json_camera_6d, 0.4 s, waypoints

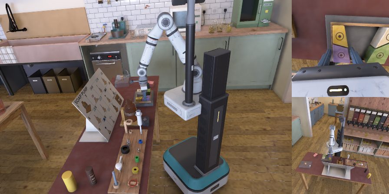R -8 2 1543, 9 86 51, -8 -50 86, 55. Base. Camera 850, -9 -85 -51
{"arm": {"position": [-0.008, 0.002, 1.543], "rotation": [-0.992, 0.122, -0.025, -0.083, -0.500, 0.862], "gripper": 0.055}, "base": [0.000, 0.000, 0.000]}

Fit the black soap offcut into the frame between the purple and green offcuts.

{"arm": {"position": [-0.002, -0.026, 1.491], "rotation": [-0.963, 0.205, -0.173, -0.253, -0.478, 0.841], "gripper": 0.092}, "base": [0.000, 0.000, 0.001]}
